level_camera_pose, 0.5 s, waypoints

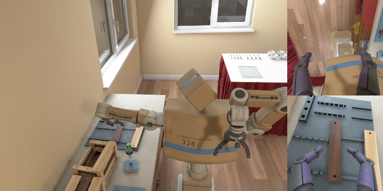R -289 1159 1544, 8 79 61, 99 0 -12, 64, tips 0 -41 146, 0 40 146. L 364 832 834, 0 100 0, -99 0 17, 126, tips 0 75 146, 0 -74 147. Base. Camera 1271, -3 50 86, 100 6 0
R428790636508579561599500488064t500500500i500500500 L591708459500600500401500517126t500500500i500500500 B500500500

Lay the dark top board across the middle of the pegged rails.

R429800643507579561599500489065
